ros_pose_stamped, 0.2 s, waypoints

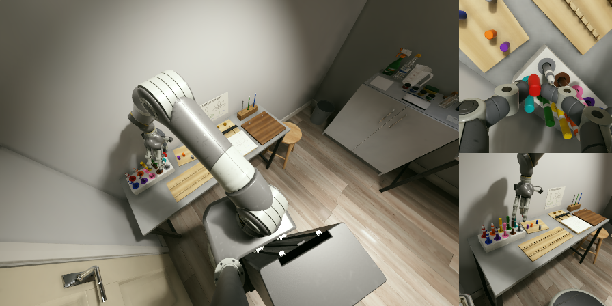R 602 296 933, -4 3 -100, -82 58 4, 12, tips 0 -20 175, 30 102 173, 0 15 177, -30 106 171. Base. Camera 3 129 1703, 48 -21 -85, -40 -92 0
pose: {position: {x: 0.6023, y: 0.2955, z: 0.9330}, orientation: {x: 0.460, y: -0.888, z: -0.020, w: 0.010}}
gripper: {position: 0.0117}
thumb: {thumb_x: 0.0000, thumb_y: -0.0196, thumb_z: 0.1751}
index: {index_x: 0.0303, index_y: 0.1015, index_z: 0.1735}
middle: {middle_x: 0.0000, middle_y: 0.0154, middle_z: 0.1774}
ring: {ring_x: -0.0303, ring_y: 0.1060, ring_z: 0.1713}
base: {forward: 0.0000, left: 0.0000, turn_left: 0.000}

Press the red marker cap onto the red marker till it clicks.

pose: {position: {x: 0.5999, y: 0.3438, z: 0.9466}, orientation: {x: 0.460, y: -0.888, z: -0.020, w: 0.011}}
gripper: {position: 0.0000}
thumb: {thumb_x: 0.0000, thumb_y: -0.0092, thumb_z: 0.1714}
index: {index_x: 0.0303, index_y: 0.0972, index_z: 0.1752}
middle: {middle_x: 0.0000, middle_y: -0.0002, middle_z: 0.1711}
ring: {ring_x: -0.0303, ring_y: 0.1017, ring_z: 0.1733}
base: {forward: -0.0001, left: 0.0000, turn_left: 0.000}
